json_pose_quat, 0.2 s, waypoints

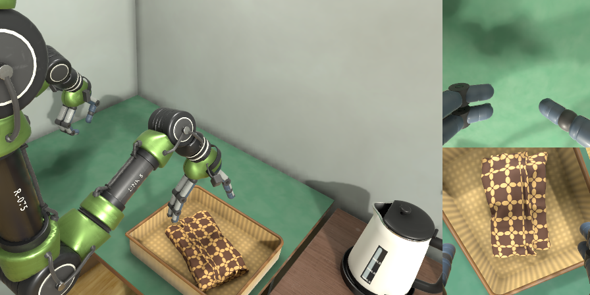R 471 -259 137, -5 -14 -99, -94 35 0, 126, tips 0 -80 143, 12 78 144, -12 78 144. L 463 197 134, 0 0 -100, 98 22 0, 46, tips 0 32 129, 12 -31 131, -12 -31 131. Base. Camera -72 -659 806, 67 45 -59, 62 -78 10
{"right": {"position": [0.471, -0.259, 0.137], "rotation": [0.058, 0.567, -0.821, 0.043], "gripper": 0.126, "thumb": [0.000, -0.080, 0.143], "index": [0.012, 0.078, 0.144], "middle": [-0.012, 0.078, 0.144]}, "left": {"position": [0.463, 0.197, 0.134], "rotation": [0.001, 0.626, 0.780, 0.000], "gripper": 0.046, "thumb": [0.000, 0.032, 0.129], "index": [0.012, -0.031, 0.131], "middle": [-0.012, -0.031, 0.131]}, "base": [0.000, 0.000, 0.000]}

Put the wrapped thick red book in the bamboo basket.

{"right": {"position": [0.478, -0.245, 0.162], "rotation": [0.059, 0.558, -0.827, 0.037], "thumb": [0.000, -0.080, 0.142], "index": [0.012, 0.079, 0.144]}, "left": {"rotation": [0.004, 0.628, 0.778, -0.002], "index": [0.012, -0.030, 0.131], "middle": [-0.012, -0.030, 0.130]}}
